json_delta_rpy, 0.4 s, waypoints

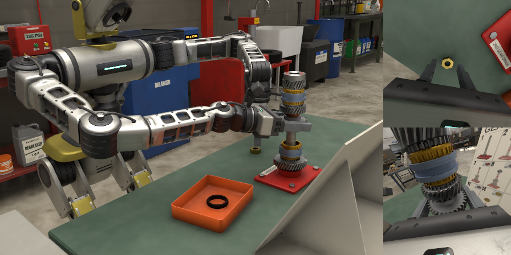R 559 236 915, 58 80 -15, 81 -59 0, 73. L 387 308 807, 0 -1 -100, 55 -84 0, 50. Base. Camera 991 -580 1217, -67 67 -33, 71 70 -4

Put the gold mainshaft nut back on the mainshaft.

{"right": {"position": {"x": -1.3, "y": 0.5, "z": -30.3}, "rotation": {"roll": 0.1, "pitch": 0.0, "yaw": 0.0}, "grip": 0.57}, "left": {"position": {"x": -5.8, "y": -7.3, "z": -22.5}, "rotation": {"roll": 0.0, "pitch": 0.1, "yaw": 1.2}, "grip": 0.43}, "base": {"forward": -0.2, "left": 0.1, "turn_left": 0.0}}
